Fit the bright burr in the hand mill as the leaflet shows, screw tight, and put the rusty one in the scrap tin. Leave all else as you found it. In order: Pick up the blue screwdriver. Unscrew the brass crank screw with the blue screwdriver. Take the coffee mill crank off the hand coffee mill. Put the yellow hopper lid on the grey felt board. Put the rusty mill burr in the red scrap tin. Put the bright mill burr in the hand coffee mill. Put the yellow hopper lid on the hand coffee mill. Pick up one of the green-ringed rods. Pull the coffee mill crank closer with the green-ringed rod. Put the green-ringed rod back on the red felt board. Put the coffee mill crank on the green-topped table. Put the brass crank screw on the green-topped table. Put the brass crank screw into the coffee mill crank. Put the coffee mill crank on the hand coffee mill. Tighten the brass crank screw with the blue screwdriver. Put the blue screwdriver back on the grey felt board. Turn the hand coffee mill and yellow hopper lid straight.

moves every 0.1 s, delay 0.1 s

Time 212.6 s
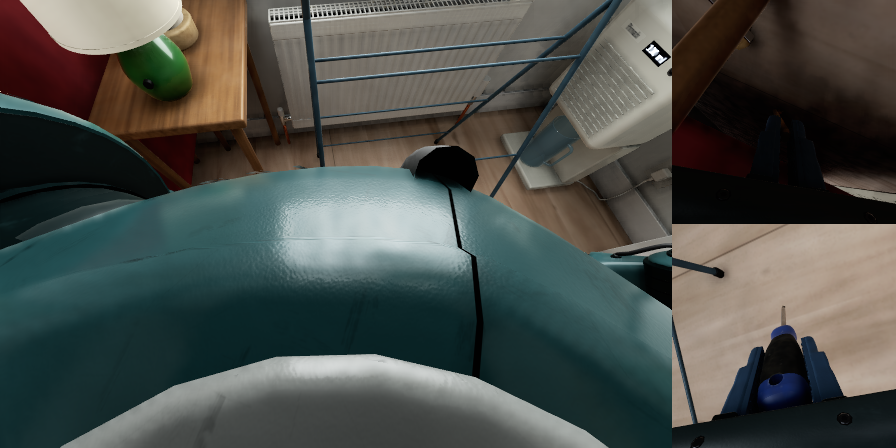C569 R598678285544588517507516402032e614569254 L366699322426566513505525403008e424595287 E518569

L502498497497498500500
L502499497497498499500
L503500496498498499500
L502500496498498500500
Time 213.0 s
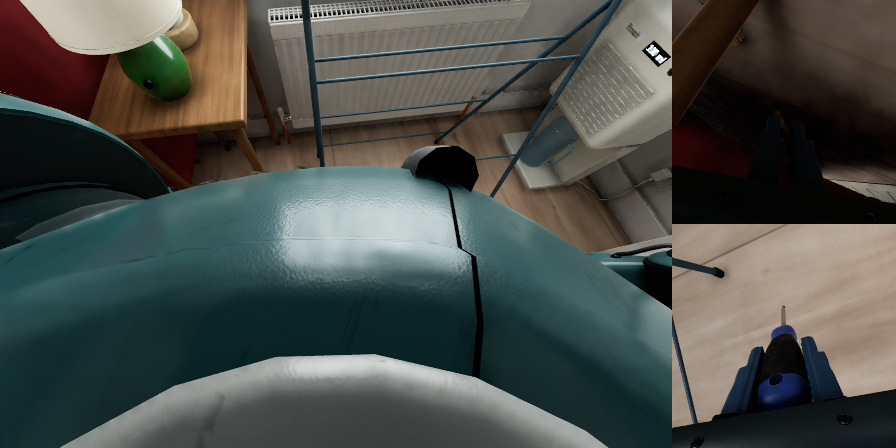C569 R598678285544588517507516402032e614569254 L367699321426567508508521402008e421593289 E518569

L502499497497498500500
L503499497497497500500
L502499497497497500500
L503500497497498500500
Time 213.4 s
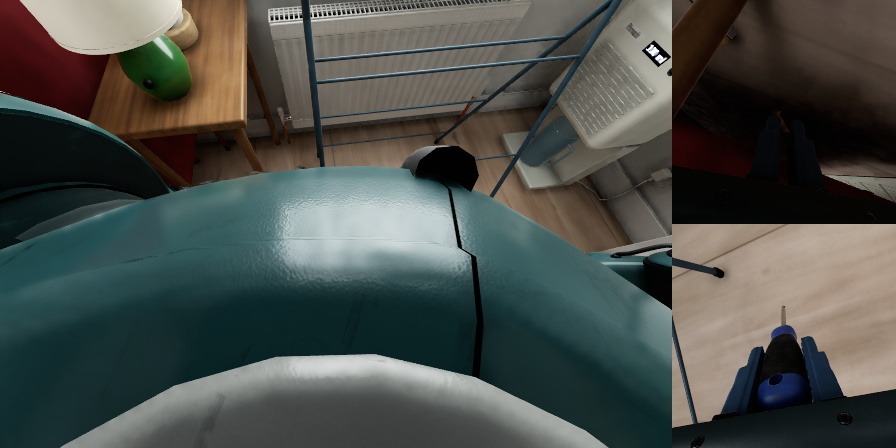C569 R598678285544588517507516402032e614569254 L368699319426567503511517402008e422593290 E518569

L502499497498498500500
L502499497
L500499498499499500500
hold
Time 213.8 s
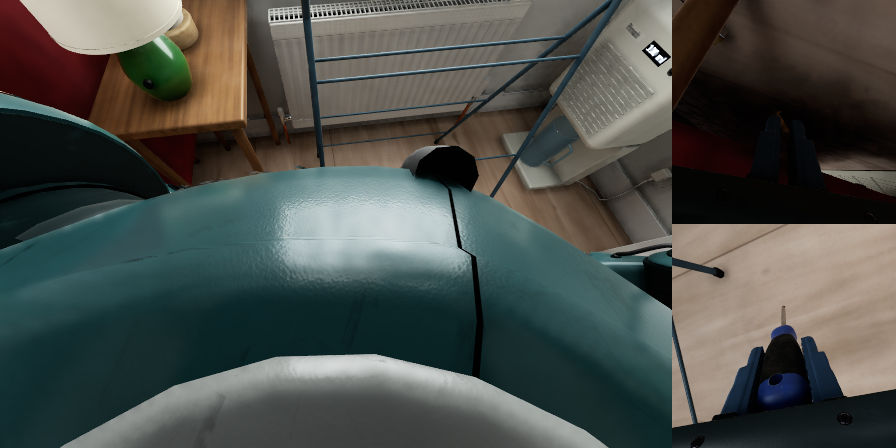C569 R598678285544588517507516402032e614569254 L369699318426567500513515402008e421593291 E518569

hold
hold
hold
L498500500499500500500
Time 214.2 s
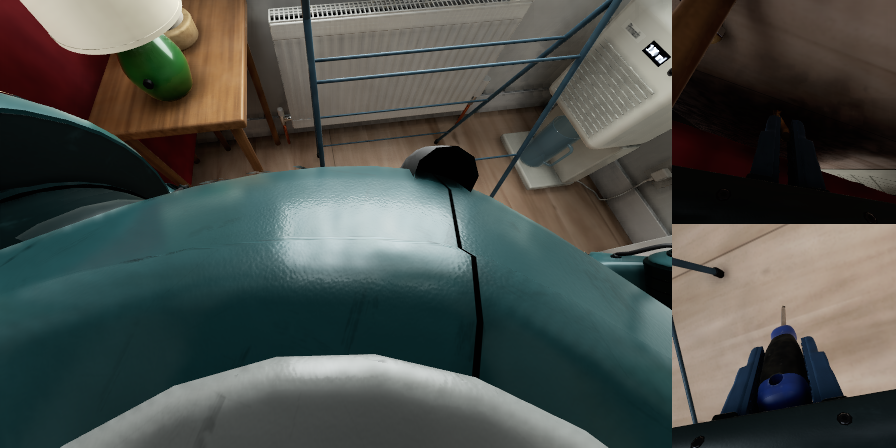C569 R598678285544588517507516402032e614569254 L369698318426567499514514402008e421593290 E518569

L496499500498501499500
L495499499498500499500
L495498498498499499500
L498500496498498499500
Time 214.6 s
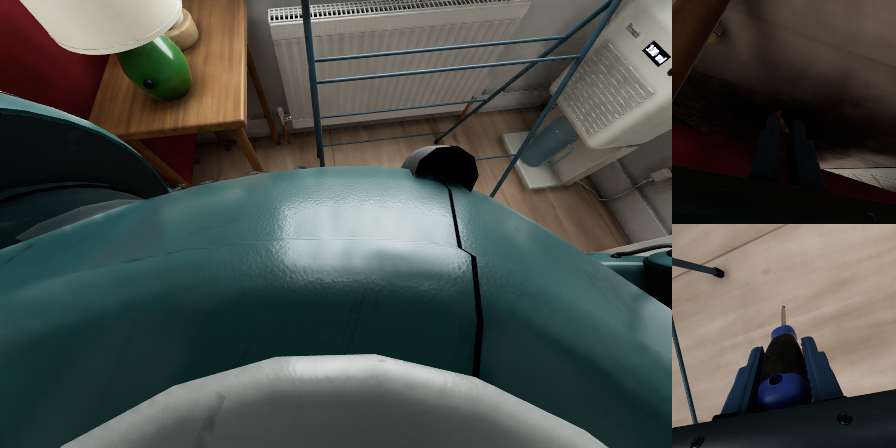C569 R598678285544588517507516402032e614569254 L367698317427568498514511402008e420592290 E518569

L499499495498497500500
L500500494499496500500
L500500494499496500500
L500500495499497500500
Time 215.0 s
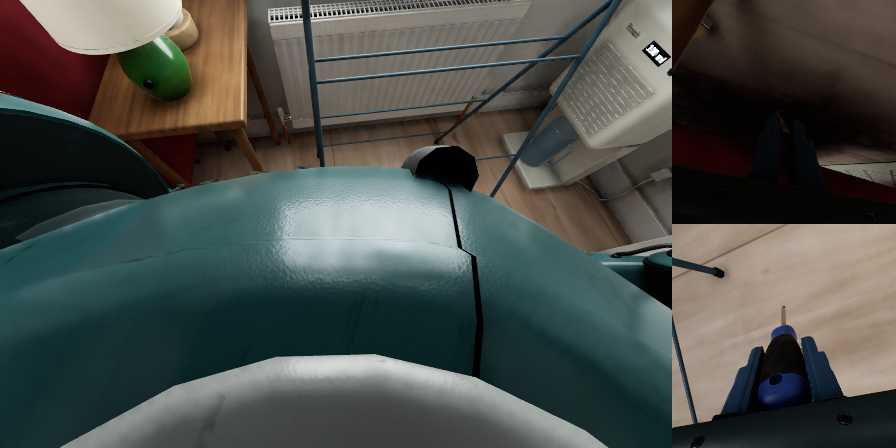C569 R598678285544588517507516402032e614569254 L367698315427568493518509402008e421593290 E518569

L501500495500496500500
L501500495500496500500
L500500495500496501500
L501500495500496500500
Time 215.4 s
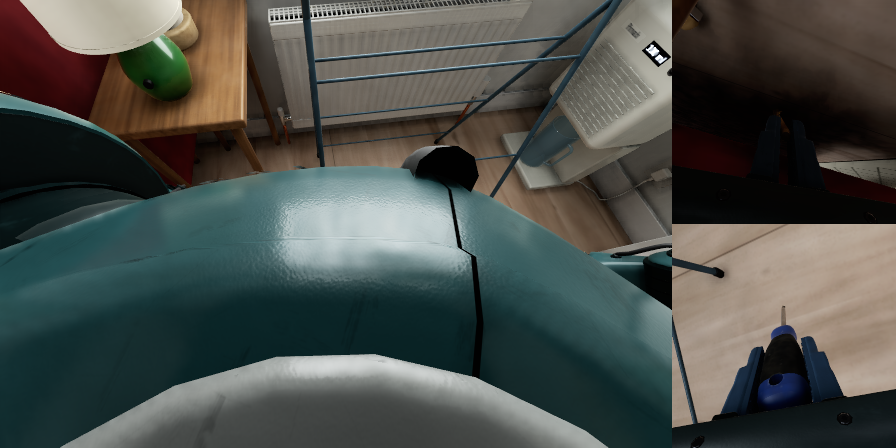C569 R598678285544588517507516402032e614569254 L367698313428568489524509403008e422593290 E518569

L501500495500496500500
L500499496500496500500
L501500495500496500500
L500499496500496500500
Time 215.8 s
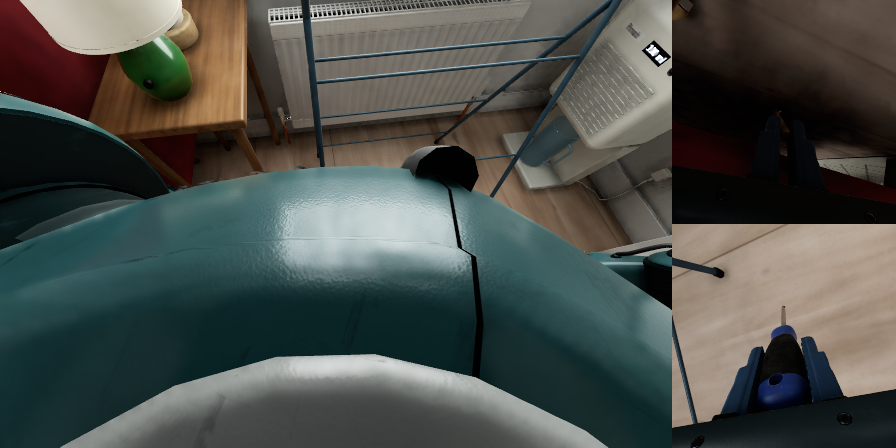C569 R598678284544588517507516402032e614569254 L368698311429568484529509405008e422593290 E518569

L501500496500496500500
L501500496500496501500
hold
L500500498500499500500
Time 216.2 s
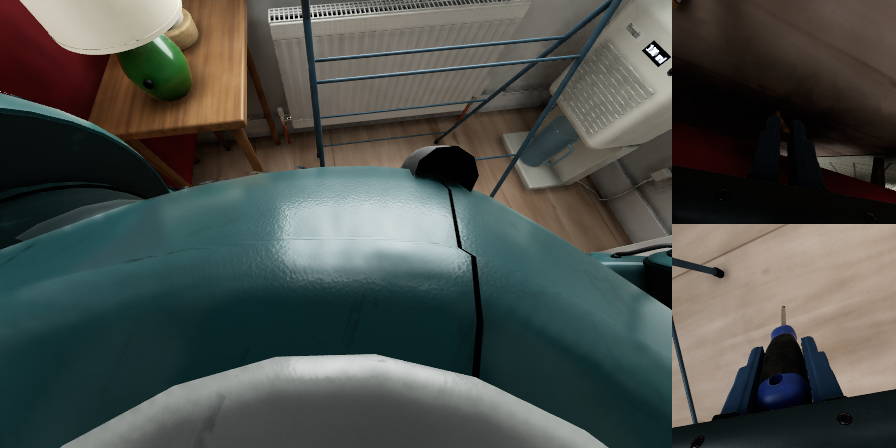C569 R598678284544588517507516402032e614569254 L368698309429568480535509407008e425595289 E518569

hold
hold
hold
hold
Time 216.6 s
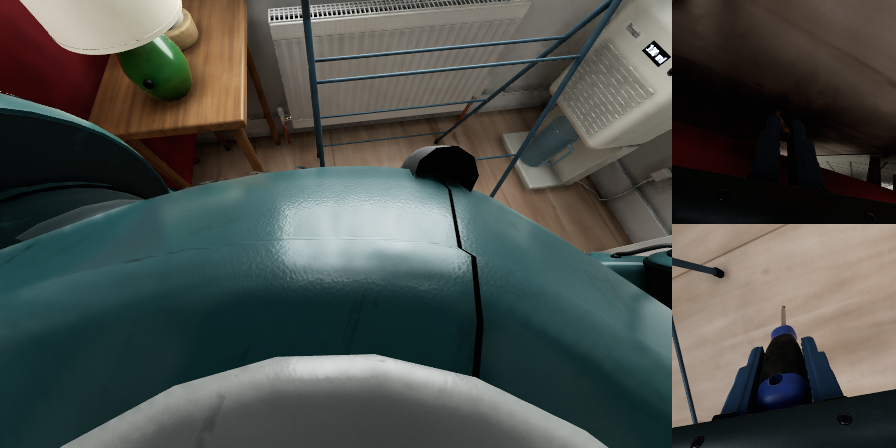C569 R598678285544588517507516402032e614569254 L368698309430568480535509407008e423594289 E518569

L502500500500502502500
L504500499500505504500
L507500494499507507500
L507500487497508509500
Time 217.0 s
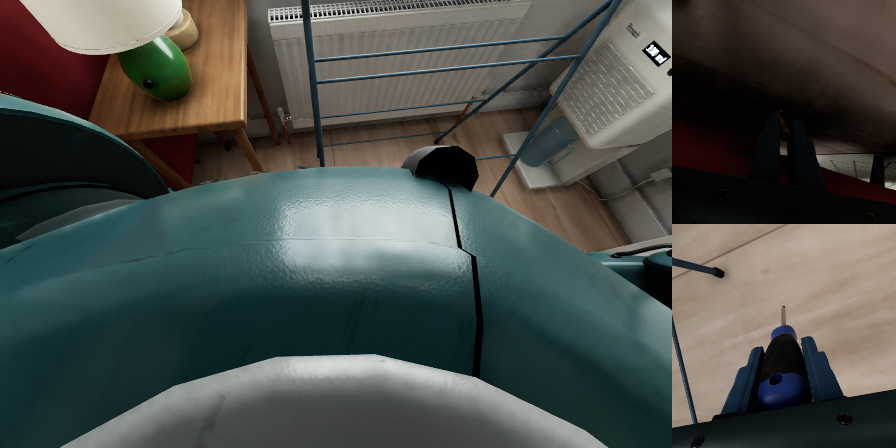C569 R598678285544588517507516402032e614569254 L369698309426565483530510405008e423594289 E518569

L507502478495509507500
L502501473493511505500
L499501470491512503500
L498503469490513502500
